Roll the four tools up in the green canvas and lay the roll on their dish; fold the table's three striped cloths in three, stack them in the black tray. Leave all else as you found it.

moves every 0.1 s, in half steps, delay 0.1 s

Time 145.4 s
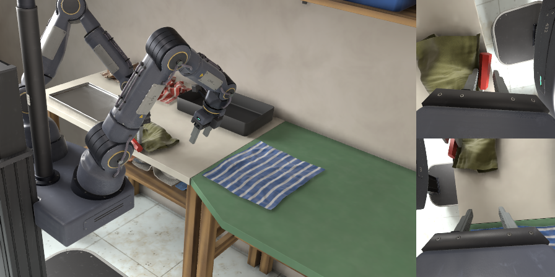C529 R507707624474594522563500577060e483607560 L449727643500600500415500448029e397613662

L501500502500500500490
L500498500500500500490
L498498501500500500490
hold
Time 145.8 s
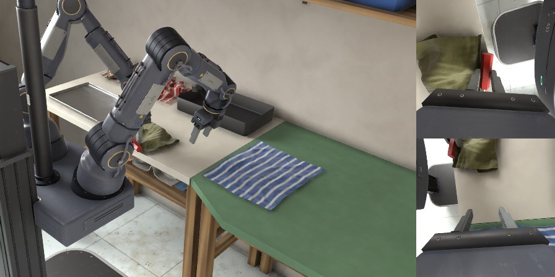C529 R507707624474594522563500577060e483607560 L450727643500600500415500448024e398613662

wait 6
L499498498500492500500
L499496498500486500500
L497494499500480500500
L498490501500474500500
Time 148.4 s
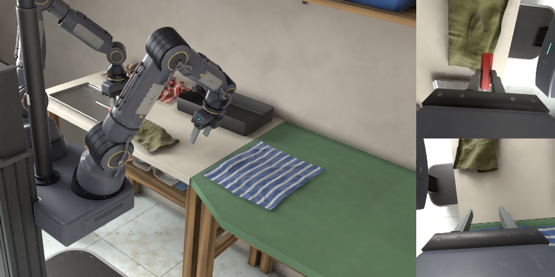C529 R507707624474594522563500577060e483607560 L429713676500600499437499422024e368607664

L455500559
L456500556
L458500556
L457500558
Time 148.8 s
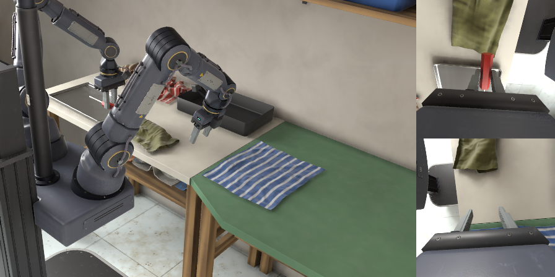C529 R507707624474594522563500577060e483607560 L421713688500600499437499422024e363607665

L455506555
L456514552
L464524545
L471532535
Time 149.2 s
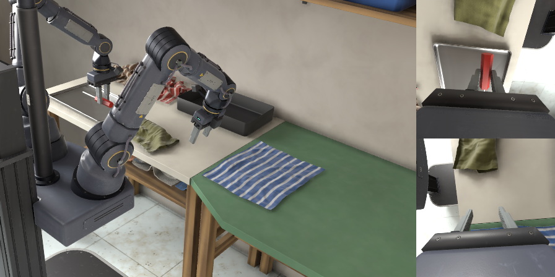C529 R507707624474594522563500577060e483607560 L412715700500600499437500422024e360608667

L478532526
L483528517
L489522511
L491516506
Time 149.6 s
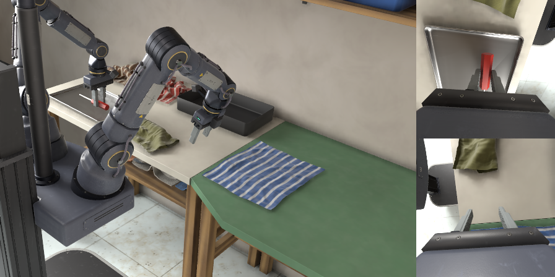C529 R507707624474594522563500577060e483607560 L407722707500600500437500422024e360611671

L494508502
hold
hold
hold
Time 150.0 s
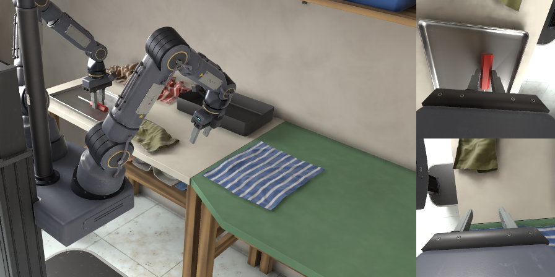C529 R507707624474594522563500577060e483607560 L406724708500600500437500422024e361612673

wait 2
L499500498
L500504500
L500506500
L500508500
L501506497
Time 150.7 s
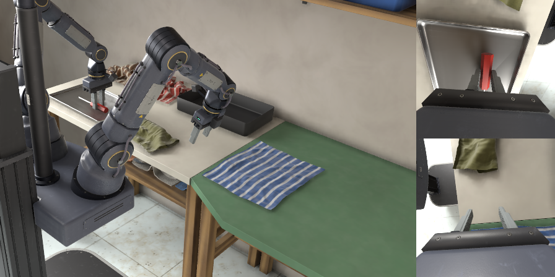C529 R507707624474594522563500577060e483607560 L406725708500600500437500422024e361612673

L501506497502500499500
L499506498
L499498498500500500500
hold
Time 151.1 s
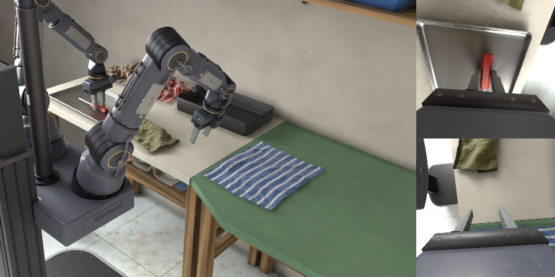C529 R507707624474594522563500577060e483607560 L406726708500600500437500423024e362612674

hold
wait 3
L497498499500500500510
L497498499500500500509
hold
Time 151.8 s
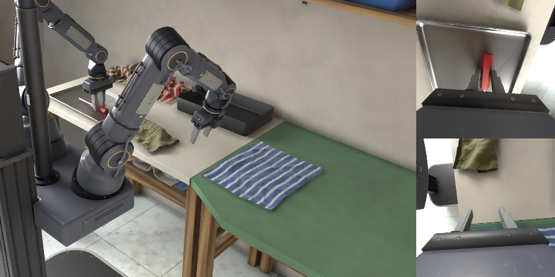C529 R507707624474594522563500577060e483607560 L406726708500600500437500423024e362612674

hold
hold
L500500500
hold
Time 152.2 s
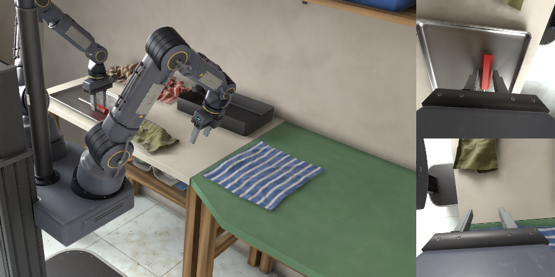C529 R507707624474594522563500577060e483607560 L406726708500600500437500423033e362612674

hold
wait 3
R496500500497502499497 L499486498
R491500499496504495492 L499472498
R478502500493506492500 L500460496
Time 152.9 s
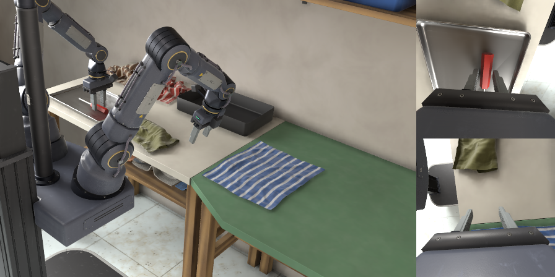C529 R506707624474594521564500577059e483607560 L406725708500600500437500422033e362612673

R464506502490510491493 L504458490501502497497
R448510506487510490500 L516460476501504497500
R441512509487512490494 L526470462500506500500
R435514511489512489500 L533478452
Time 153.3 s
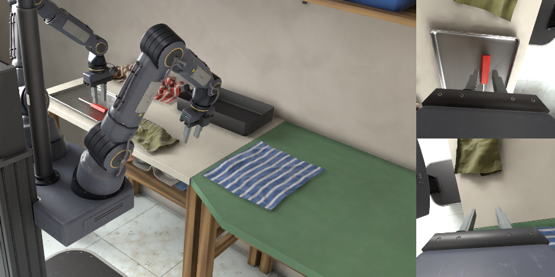C529 R498709625482597515569502572039e479606560 L409716704501600500435501424030e359609668

R435514511490510491495 L534482450500504500500
R434516512490510491500 L535488447500506500500
R436518513491510493496 L534494445500506500495
R438518512493510492500 L534502445498508501500
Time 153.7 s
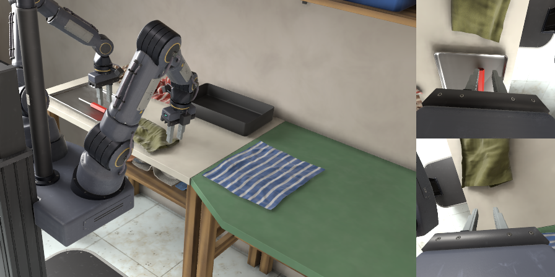C529 R484712628490599509575502567030e477605563 L416713694500600501432501426025e360607665

R439520514493510494495 L534506445500508500500
R439522514493510494500 L533514444500508500500
R441522513493510494500 L533518444500508500497
R450520509495508493500 L529520449499508498500
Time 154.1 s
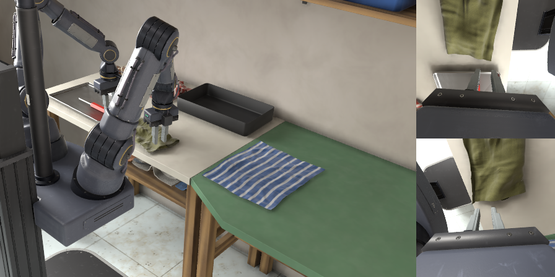C529 R472717631496600504579501561025e475604571 L423716682500600501428500430022e364607665

R454518510496506495496 L526520453499508498500
R462514509497506497500 L521520461
R473512507 L516516470500504500500
R480508504499502498500 L510512477
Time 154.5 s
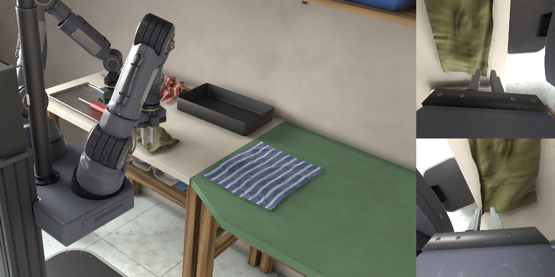C529 R463721633499600501582500557021e472605579 L428720673500600500425500434022e370608666

R486506501499502498500 L509508484500502500500
hold
hold
hold
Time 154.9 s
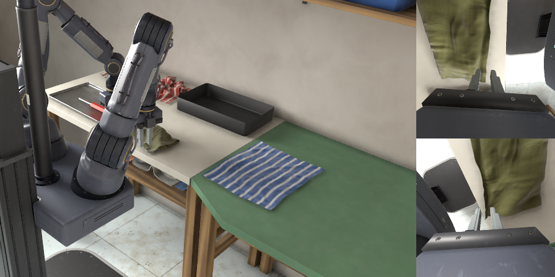C529 R461722634500600500583500556021e471605583 L430722671500600500424500435022e374608667

R500506500 L499506498
R500514500501500497500 L500514500501500497500
R500518500 L500518500
R500518500503500497500 L500518500501500497500
R500516500 L502518499
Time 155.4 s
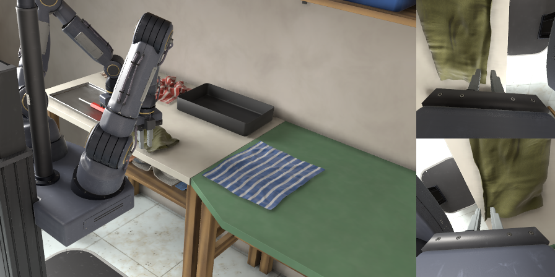C529 R461724634501600500583499556021e471605585 L430724671501600501424501435022e375609668

R500514500 L502516499503500497500
R499510498501502497500 L500510500
R499506498
R499502498 L499502498
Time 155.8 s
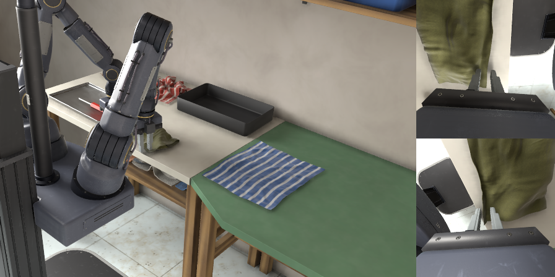C529 R461728634503600502583497556021e470606588 L430728671503600502424504435022e377610669

hold
hold
hold
R499500498500498500500
L500500500
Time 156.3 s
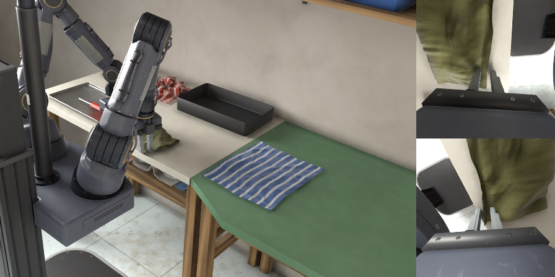C529 R461728634503600502583496555021e470606588 L430728671503600502424504435022e378610669

R501502497 L500502500501502502500
R499504498
R499504498 L499502498
R499504498 L497504499
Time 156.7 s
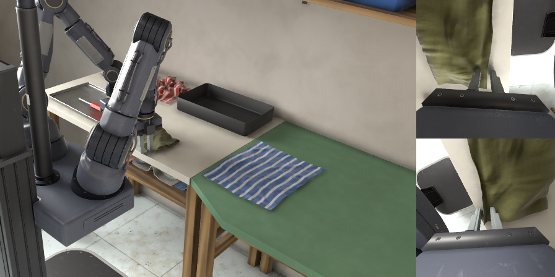C529 R461729634503600502583496556021e470606589 L431729671502600502424503435022e378610669

L500504500
hold
R499504498500500500496 L500504500500498500495
hold
R499502498
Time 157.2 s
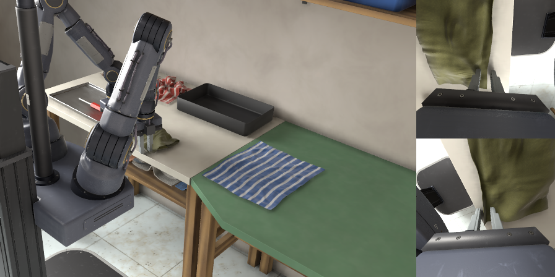C529 R461729634503600502583497556021e470606589 L431729671502600502424503435022e379610669

R500502500 L499502498
hold
L497502499
R499504498500500500496 L497502499500500500496
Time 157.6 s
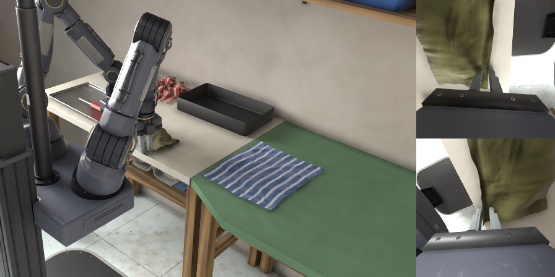C529 R461729634503600502583496556017e470606589 L431729671502600502424503435017e379610669

R499502498
R499502498500500500494 L497502499500500500493
R499502498500500500494 L497502499500500500493
R499504498 L497504497500500500495
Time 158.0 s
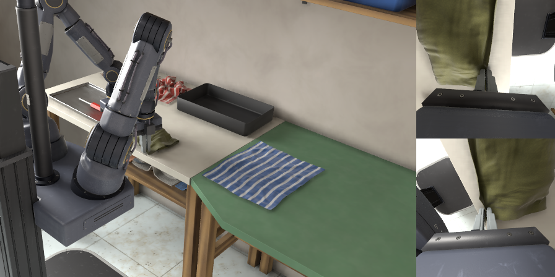C529 R461729634503600502583496556005e470606589 L431729671503600503424504435003e378610669

hold
hold
R499502498 L497502499
hold
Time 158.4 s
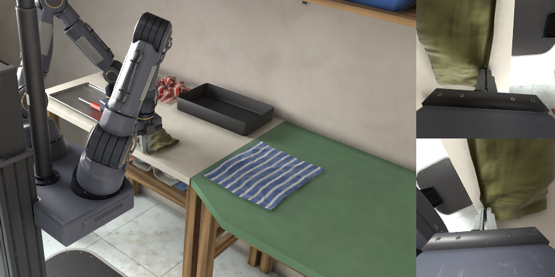C529 R461729634503600502583496556005e470606589 L431729671503600503424504435002e378610669

hold
R499504498 L497504499
hold
R499502498
hold
L497502499
R499504498
hold
L497504499
R499502498
hold
R499504498501500502495
L497502499
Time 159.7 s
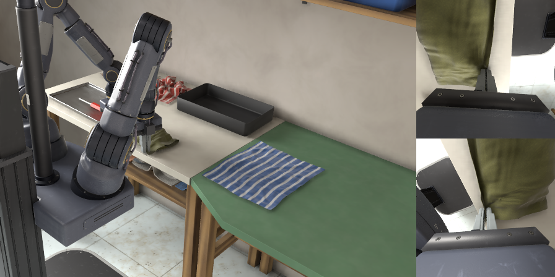C529 R461729634503600502583496556005e470606589 L431729671503600503424504435002e378610669

R499504498500500500500
R499502498 L497504499
hold
hold
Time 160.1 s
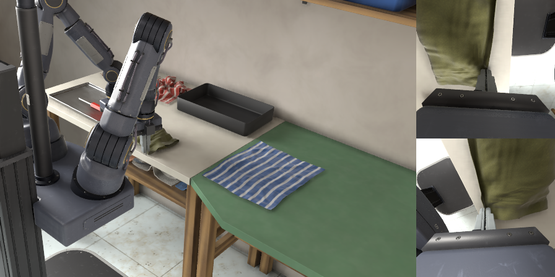C529 R461729634503600502583497556002e470606589 L431729671503600503424504435002e378610669

R500504500
L497502499
hold
R499502498 L497504499
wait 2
R500492500498500501500 L499494498499500503500
R501482502497498503500 L500482500497500503500
R506470504 L506470504497500503500
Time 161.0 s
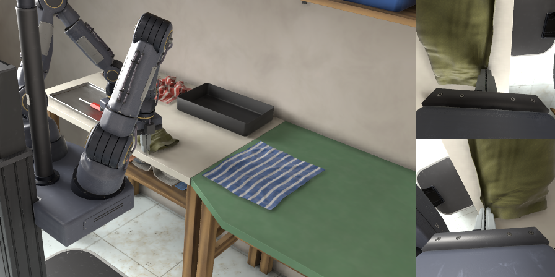C529 R461727634502600501582497556002e470606588 L431728671502600502424503435002e378610669

R509462507497498503500 L509462507497498503500
R516458513499496503500 L513458512
R520458518499494503500 L519458516498498501500
R525460520500494500500 L523458521
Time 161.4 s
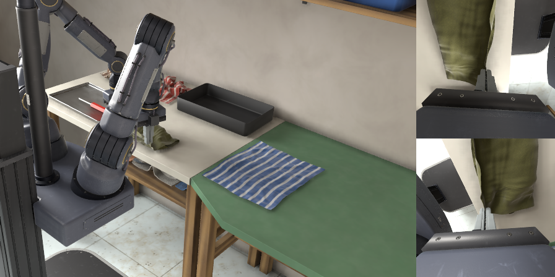C529 R464720637500600500581500559002e472605583 L433720674500600500425500434002e375609668

R529464523500496500500 L526462522500496500500
R532466526500496500500 L529466525
R535470527500496500500 L532472526
R535478529500494500500 L533478528500498500500
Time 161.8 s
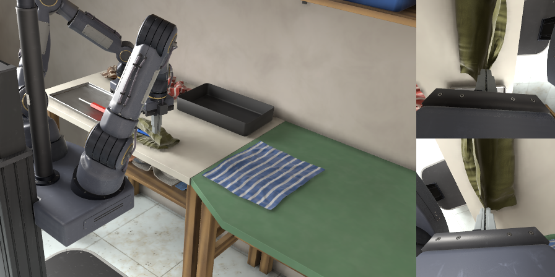C529 R470712642499600500579500561002e474605580 L439712679500600500426500433002e375609668

R537484533499494498500 L532484530500496500500
R536490537499494498500 L532488530500496500500
R536492537500494500500 L532492530500496500500
R536494537500494500500 L532494530502496499500
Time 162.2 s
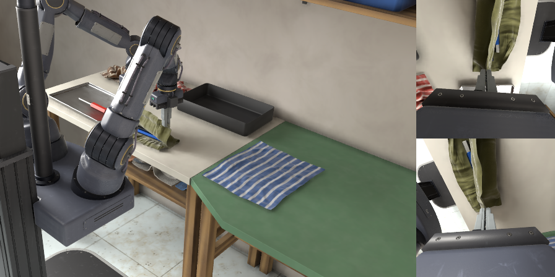C529 R478709649500600499576501565002e476607583 L446709685500600499428499431002e379611670

R536494537502494499500 L532494532502496499500
R536496537502494499500 L530496533
R536496537500494500500 L530496531500496500500
R535498538500494500500 L530498531
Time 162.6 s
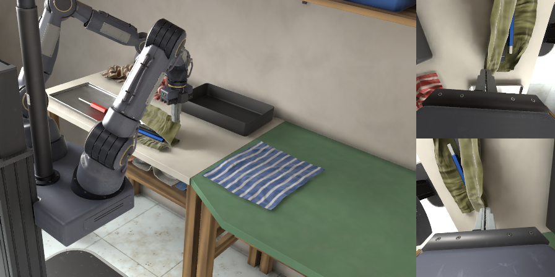C529 R486708658500600500573500568002e479610589 L453708692500600500429500429002e384615673

R535500538 L530500533500496500500
R533506539502496499500 L529506534
R533514539502494499500 L526514533502496499500
R530522537500494500500 L525522531502496499500
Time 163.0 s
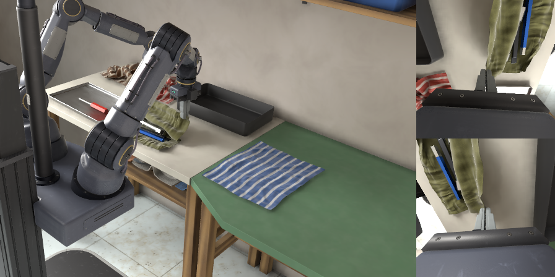C529 R494709666500600500571500570002e483615595 L460709699500600500431499428002e390619676

R529526534500494500500 L525526531500496500500
R526528533 L525528529500496500500
R528530532501496497500 L524530527502496499500
R528532532501494497500 L523532525502496499500
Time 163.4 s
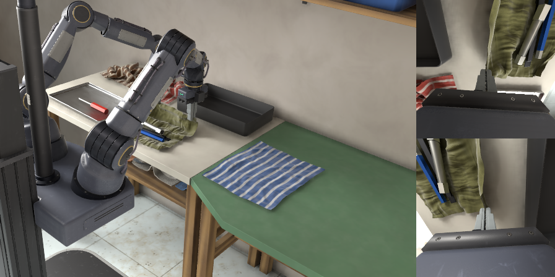C529 R500715674499600499569501573002e486622603 L465715706499600500433499426002e397625680

R525532531500494500500 L521532526500496500500
R523534530500494500500 L520534524500496500500
R522534528502494499500 L518536523500496500500
R523530525502494499500 L517530521
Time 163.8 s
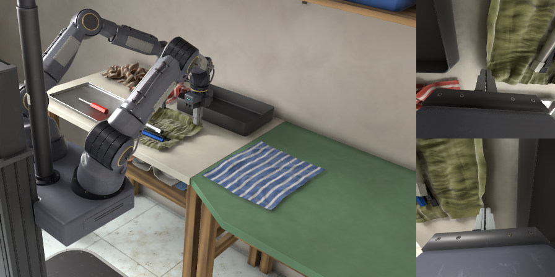C529 R506722680500600499565501576002e489630610 L470722712499600500435499424002e403632683

R523524525 L517524521502498499500
R520516522500498500500 L516516517
R517510517 L514510514
R513506512 L511504511
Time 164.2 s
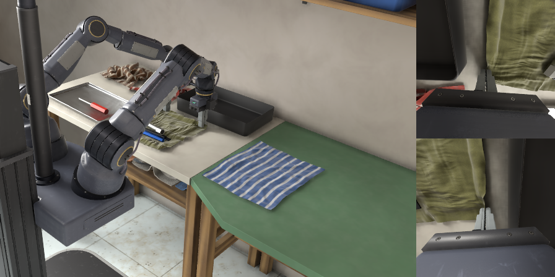C529 R511727685500600499563501577002e491637616 L474727716499600500436500423002e407639685

R510502509 L507502506
L503500503
hold
hold
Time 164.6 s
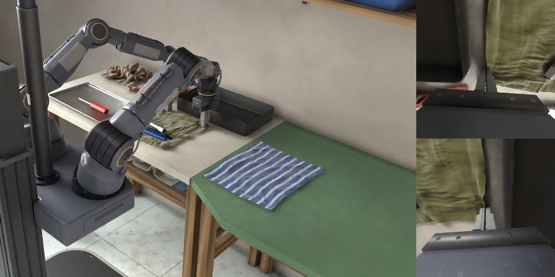C529 R512728687500600499563501577002e491640618 L475728717499600500436500423002e409641685

hold
R499498498502500499512 L499498498499498498512
R499498498502500499514 L499496498499498498514
hold
L497496499
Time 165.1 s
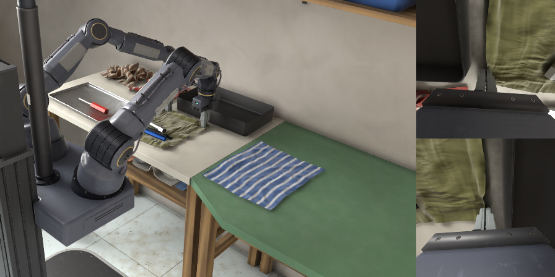C529 R512728687500600500563500577002e491639617 L475728717500600500437500422002e409641685

R500496500 L497494499
R499492498 L497492499
R499488498 L499488498
R497484499 L499484498
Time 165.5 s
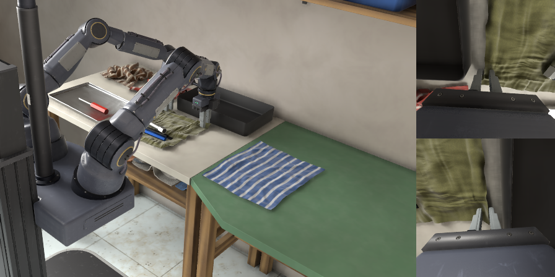C529 R513727687500600500563500577016e491639617 L475727717500600500437500422016e409641685

R497488499 L499486498
hold
R499498498
hold
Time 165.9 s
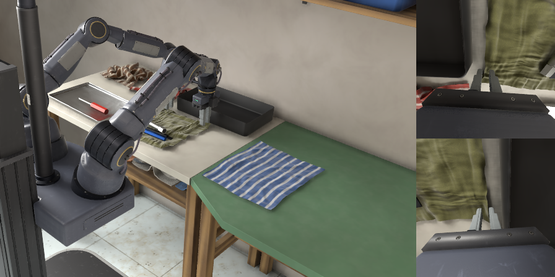C529 R513725687500600500563500577016e491638617 L475725717500600500437500422016e408640685

R499496498 L497498499
R500486496 L497486499
R501474493500500500503 L497472497500500500503
R502462484501498502500 L494464490
R505456470503498503510 L490464480500498500505
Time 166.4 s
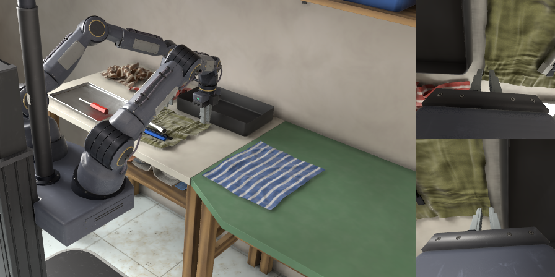C529 R513722686500600500563500577016e491637616 L475721717500600500437500422016e408638684

R509464451504500505500 L488472460
R509474441505500507504 L486482439500498500506
R508482434505500507500 L485488431500498500500
R508484434505500507505 L484490429
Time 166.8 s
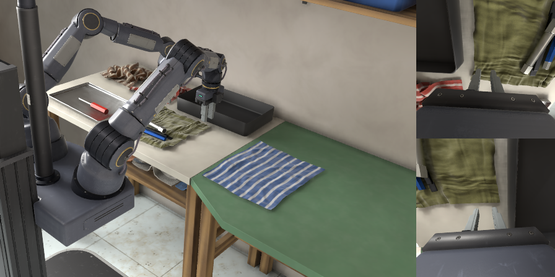C529 R515715676496600503563500578030e493630606 L472717708500600500438500422022e404631681

R506486433505500507500 L487492430498498501500
R505488431505500507505 L486494428
R503488432505500507500 L486496428500498500500
R499486434505500507509 L487498430500496500503
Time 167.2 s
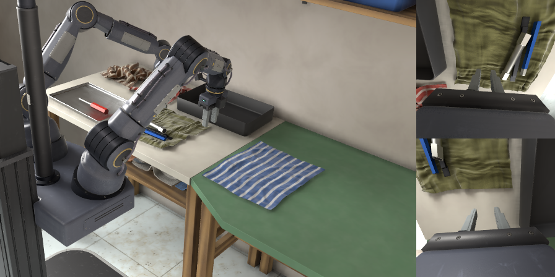C529 R516713662491599507563500578040e495623593 L470715693500600500439500421022e401624676

R496486431506500509500 L488500432
R493486429509500512508 L487502434500498500500
R491486430509500512500 L487508434500498500500
R490486433509500512507 L488512438
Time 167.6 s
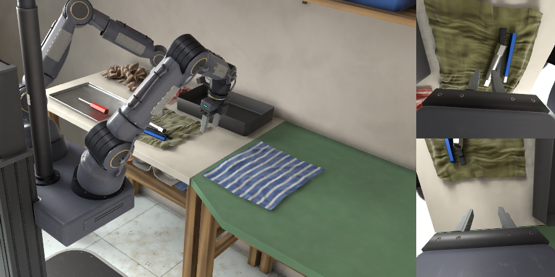C529 R515710648485598513563500578057e495617579 L467716679500600500441500419025e399619671

R489488440509500512500 L489516446500498500500
R487488445509500512504 L490518452
R488490453506500509500 L491516462498498501500
R489494461505500507500 L493514471497498499500
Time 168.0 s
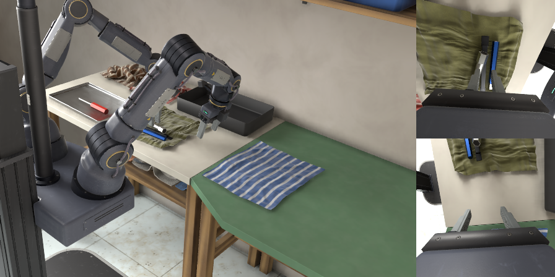C529 R513708635477595519563499578068e492613566 L465719668500600500442500419025e400617667

R490496474504500505500 L496510478499498498500
R493496481501500504500 L495506483
R496496491 L496502491
R499498496501500502503
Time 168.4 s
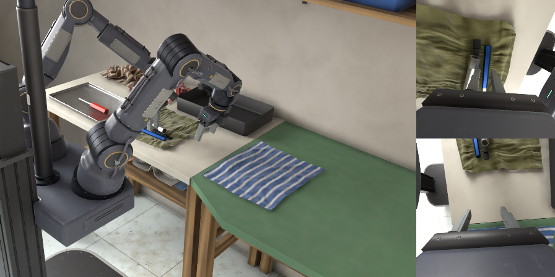C529 R512707630474594521563500578068e490612561 L464722663500600500443500418025e401616665

R497498499 L498500501
hold
hold
hold
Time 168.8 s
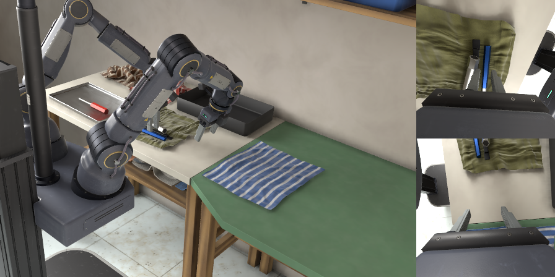C529 R512707630473594522563500578071e490612561 L464722663500600500443500418025e401616665

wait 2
L497506499
L497512499501498502500
L497516499
L499514498
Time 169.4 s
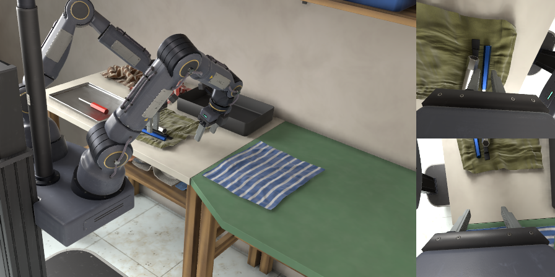C529 R512707630473594522563500578071e490612561 L464724663499600500444500417025e402617665

L497512499
L498508501500500500505
hold
hold
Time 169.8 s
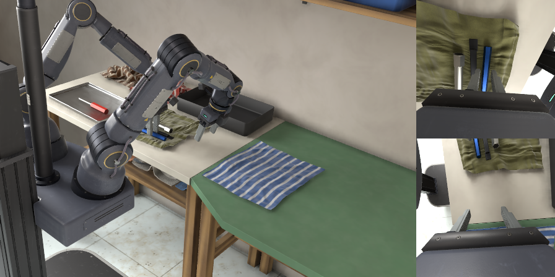C529 R512707630473594522563500578071e490612561 L465726663499600500444499417025e404618666

hold
L497498499499500498508
hold
L497500499500500500508
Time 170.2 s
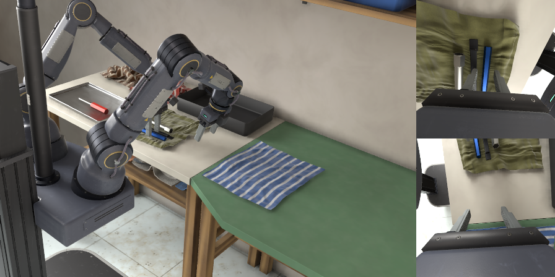C529 R512707630473594522563500578071e490612561 L464726663500600500444500417038e403618666

hold
L498498501502500499508
L498498501
L497498499500500500508
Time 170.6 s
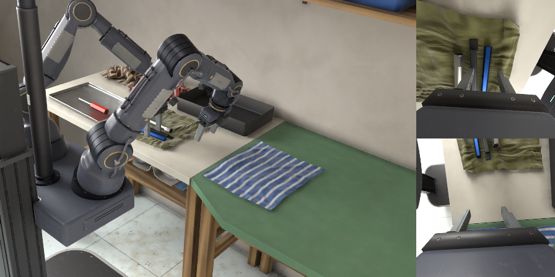C529 R512707630473594522563500578071e490612561 L465726663500600500444500417054e404618666

hold
L497498499500500500507
hold
L498500501
